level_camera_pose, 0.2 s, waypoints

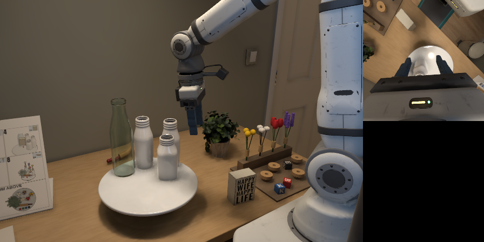R 42 310 752, 12 99 -3, -26 0 -97, 66. Base. Camera 591, 0 37 93, 100 0 0
R510577438512599497474500403066 B500500500

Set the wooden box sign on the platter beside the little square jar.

R519584436531595497490500401066 B500500501
